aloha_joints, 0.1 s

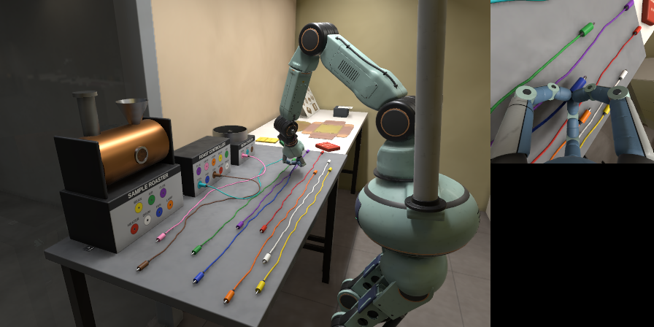R joints 22 41 115 101 -32 30, 374 -315 36, -6 -58 -81, -91 -30 28, 3, tips 0 -11 132, 8 4 129, -7 5 133. Torso joints 287. Base. Camera 4 1033 534, 40 -85 -34, -91 -42 -1
[0.384, 0.716, 2.001, 1.757, -0.562, 0.515, 0.02, 0.000, -0.011, 0.132, 0.008, 0.004, 0.129, -0.007, 0.005, 0.133, 0.287, 0.000, 0.000, 0.000]

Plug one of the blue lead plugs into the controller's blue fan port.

[0.355, 0.625, 2.048, 1.707, -0.530, 0.431, 0.00, 0.000, -0.006, 0.129, 0.006, 0.004, 0.129, -0.001, 0.000, 0.128, 0.287, 0.000, 0.000, 0.000]
